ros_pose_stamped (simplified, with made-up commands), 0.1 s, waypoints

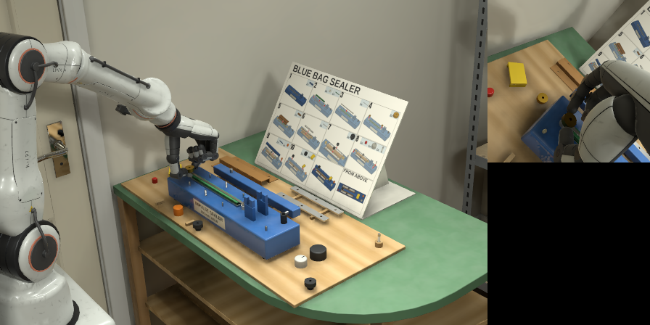R 584 212 77, 2 0 -100, 96 27 2, 14, tips 23 42 154, 27 90 157, 9 63 99, -14 58 88, -31 58 79. Base. Camera -322 -1293 960, 52 73 -44, 80 -60 -5
pose: {position: {x: 0.5837, y: 0.2120, z: 0.0769}, orientation: {x: 0.606, y: 0.795, z: 0.007, w: 0.007}}
gripper: {position: 0.0138}
thumb: {thumb_x: 0.0234, thumb_y: 0.0417, thumb_z: 0.1544}
index: {index_x: 0.0266, index_y: 0.0902, index_z: 0.1566}
middle: {middle_x: 0.0090, middle_y: 0.0634, middle_z: 0.0989}
ring: {ring_x: -0.0136, ring_y: 0.0584, ring_z: 0.0882}
little: {little_x: -0.0306, little_y: 0.0579, little_z: 0.0792}
base: {forward: 0.0000, left: 0.0000, turn_left: 0.000}

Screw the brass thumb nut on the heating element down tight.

pose: {position: {x: 0.5840, y: 0.2121, z: 0.0772}, orientation: {x: 0.602, y: 0.799, z: 0.005, w: 0.008}}
gripper: {position: 0.0125}
thumb: {thumb_x: 0.0145, thumb_y: 0.0429, thumb_z: 0.1544}
index: {index_x: 0.0356, index_y: 0.0880, index_z: 0.1565}
middle: {middle_x: 0.0090, middle_y: 0.0634, middle_z: 0.0972}
ring: {ring_x: -0.0137, ring_y: 0.0584, ring_z: 0.0883}
little: {little_x: -0.0298, little_y: 0.0579, little_z: 0.0783}
base: {forward: 0.0003, left: 0.0005, turn_left: 0.000}
